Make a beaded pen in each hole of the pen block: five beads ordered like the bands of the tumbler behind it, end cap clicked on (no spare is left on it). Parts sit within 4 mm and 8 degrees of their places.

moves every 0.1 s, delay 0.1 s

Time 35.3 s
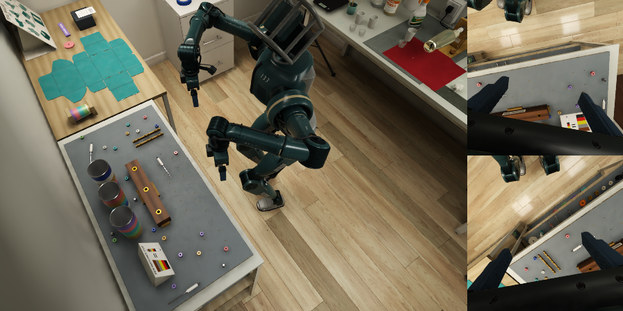C558 R458740481500600500515500401110e471696554 L487742396501600500516499401110e560698381

hold
B501502501
B505506504
B510513508
B515519511
B519524514
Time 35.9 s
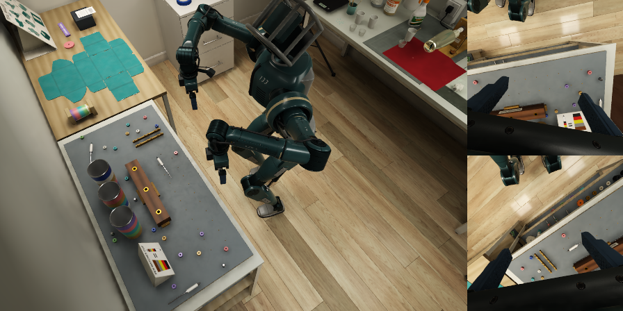C558 R456740474500600500517500401110e467696547 L487742389501600499518499402110e560698376

B522529516
B524532518
B525534520
B526535521
B526534520
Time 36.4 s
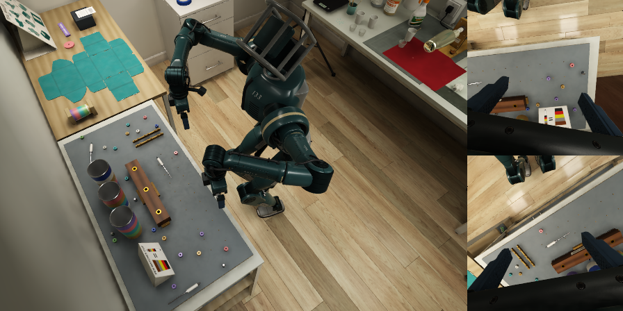C558 R448740446500600500524500403110e454696520 L485742364501600500525499403110e559698356

B525532519
B522529517
B519525515
B516521512
B512515509
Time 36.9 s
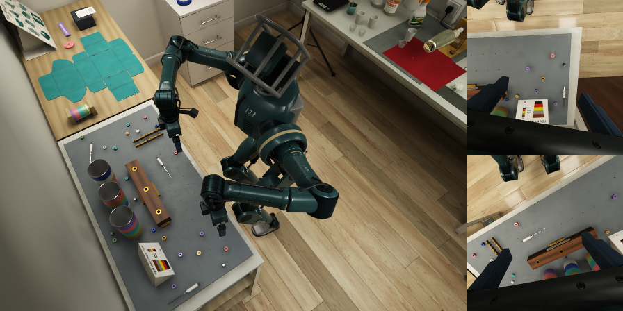C558 R444740424500600500530500405110e446696500 L485743344501600500530500405110e559698342

B507509505
hold
hold
hold
hold
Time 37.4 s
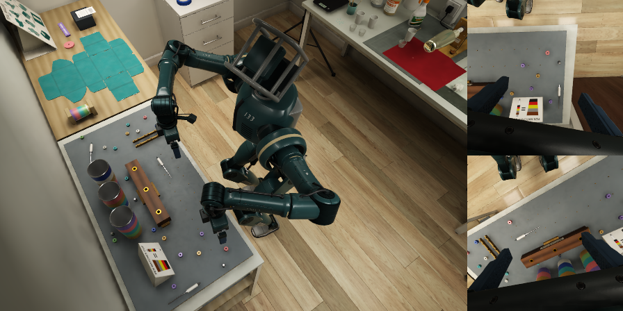C558 R443740419500600500531500405110e444696493 L486742340501600500532499405110e560698337

hold
hold
L497504500499495500460
L494509499499488500460
L491513498498480500460
L488517498497473499460
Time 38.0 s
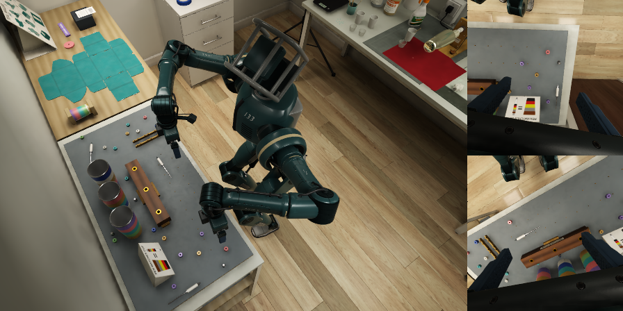C558 R443740419500600500531500405110e444696493 L484745339501600498543498410094e558696338

L488518498497470500460
L488517498497469501460
L489516498496469501460
L490515498496469501463
L490515499496469502500
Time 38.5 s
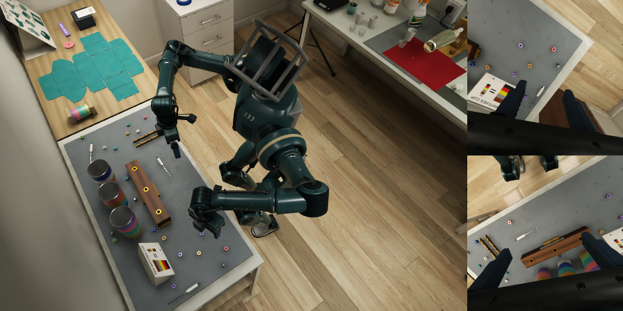C558 R443740419500600500531500405110e444696493 L477754338504600492586493449049e549689341

L490514498496469502500
L491513498496469503500
L491513499495469503500e486496503
L492513499495470503500e486501500
L491513498495470504500e487504498
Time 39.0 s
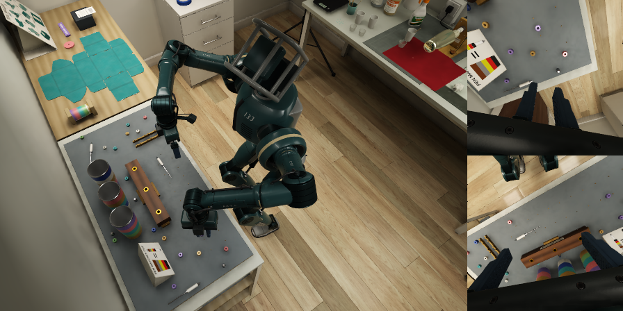C558 R443740419500600500531500405110e444696493 L472762337506599486600495506026e540685344

L491512498495469505500e488506496
L492512498495469505500e488508494
L492513498496469505500e487504498
L493513498495469505500e485499503
L492512499494470505500e486503500
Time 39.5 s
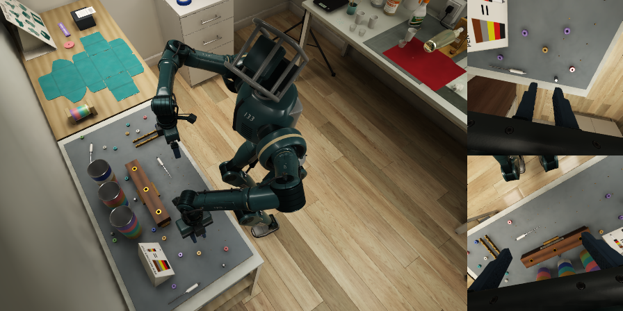C558 R443740419500600500531500405110e444696493 L468769336507598480579507561026e533687343

L492511499495471506500e487504500
L494511498496473506500
L495509499496477505500e485492511
L495508500496480504500e476477528
L496505499498487503500e480478527
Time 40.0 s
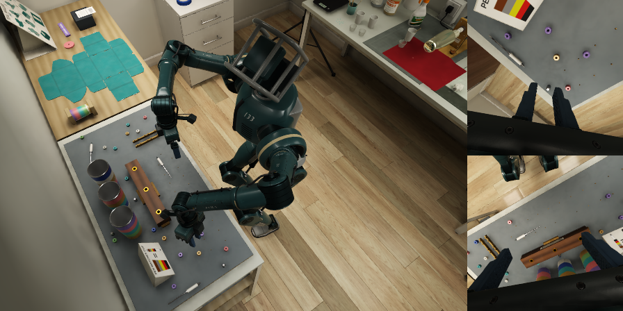C558 R443740419500600500531500405110e444696493 L464775335509596475539520590026e523684349

Le492491512
hold
L500500499500500500500
hold
hold
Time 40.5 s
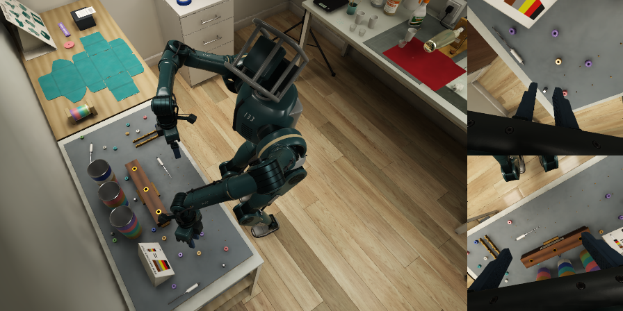C558 R443740419500600500531500405110e444696493 L463776335509596474531522592026e521681352

hold
L500500499499501500500
L500499498499502501500
L499498497498504502500
L499497495497506502500
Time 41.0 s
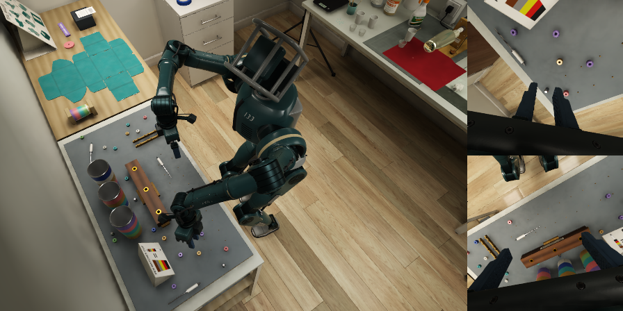C558 R443740419500600500531500405110e444696493 L463776334507596472534524591026e522681352

L499497494496508502500
L498496492495510503500
L496494492494512504500
L496493492493513504500
L496492492492515504500
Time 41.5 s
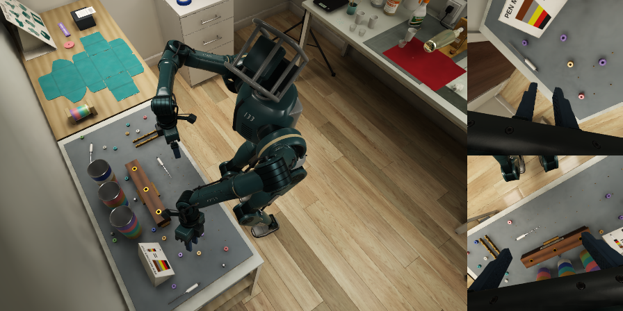C558 R443740419500600500531500405110e444696493 L462773330495592462550535579026e526679353

L494490492491518505500e513492505
L494488493491520505500e515492505
L494486494491521506500e518493503
L494484495490522506500e521494502
L494482496489524506500e524496502
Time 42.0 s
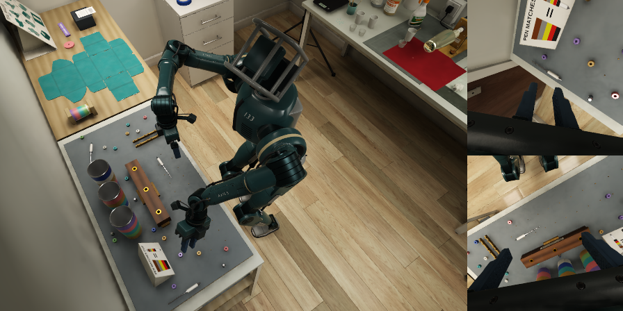C558 R443740419500600500531500405110e444696493 L459767327472584454569551552026e533676354

L495480496488525506500e528497502
L497477495488524507500e531499500
L498474493487524507500e535503498
L500473490485524508500e538507497
L503473489485523508500e540512495
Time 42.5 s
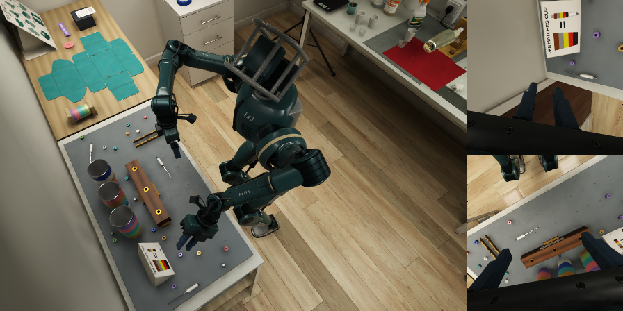C558 R443740419500600500531500405110e444696493 L457754324440568457574567502026e550675354

L506474489484521508500e541517494
L507477490483520508500e539521493
L507482493482521507500e536525492
L507486498481521506500e534529490
L507492504481522505500
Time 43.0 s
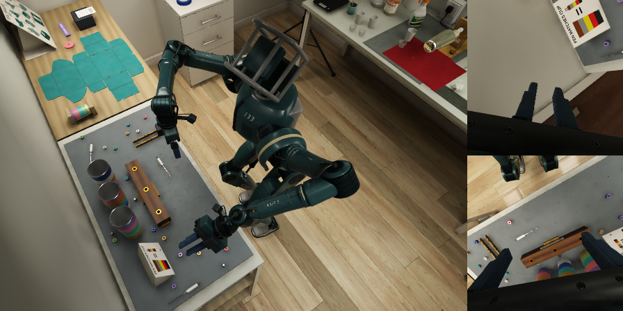C558 R443740419500600500531500405110e444696493 L460741319415543471552567448026e575688350

L506497510480523505500
L504502515479523505500
L502506521478524504500
L500510526477525504500e511536489
L499514530476526504500e507539488
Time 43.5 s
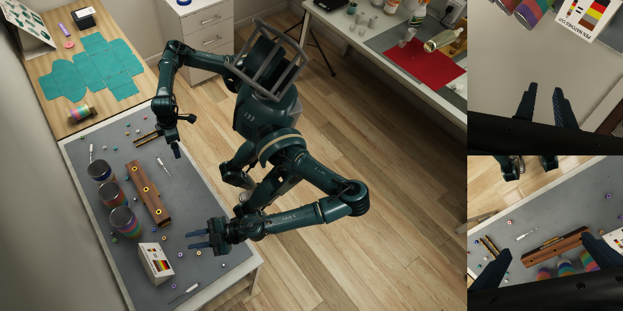C558 R443740419500600500531500405110e444696493 L462743329404529500512540409026e586707344

L498517533474527503500e502536488
L498520536473527503500e497533488
L497522537473527503500e494530488
L497524537472527503500e490527488
L498525535471527503500e487524488
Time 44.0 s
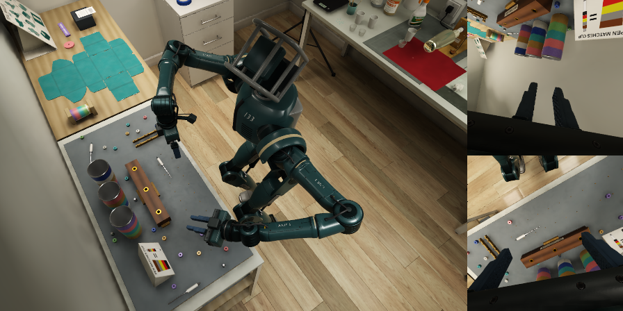C558 R443740419500600500531500405110e444696493 L461753347410531531466495406026e585723339

L499526533470528503500e483523487
L499527528469527502500e480519487
L499528523468526502500e479512488
L500527518468525502500e478508489
Re500501500 L501525511469524502500e478507491
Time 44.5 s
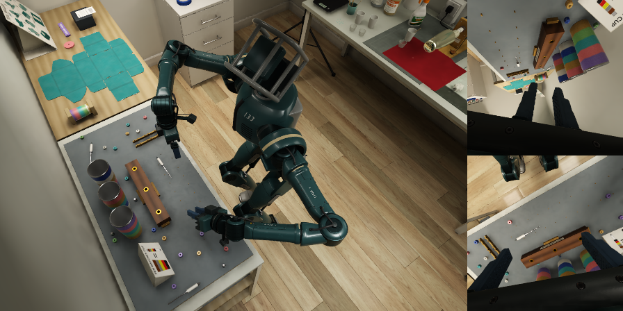C558 R443740419500600500531500405110e444696493 L460770364432555549427445460026e572734331

L500523505469523501500
L499520498469522501500
L499519493469520500500
L498515488470518500500e481496495
Re500498500 L497510484471517500500e482491496
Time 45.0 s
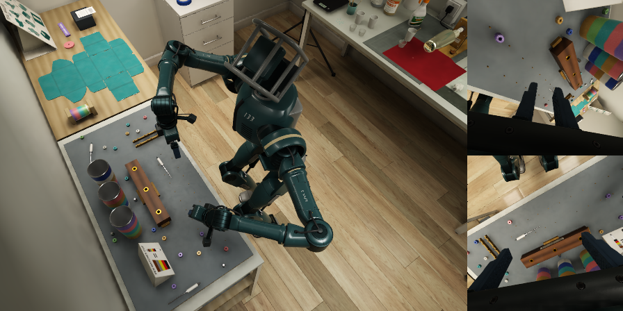C558 R443740419500600500531500405110e444696493 L460780362450580534424441528026e561735328

L496506481472515499500e483490498
L495503476470515499500e483489498
L496499476473512498500e488489498
L497497477477510498500e490490499
L496494478479509499500e491489500
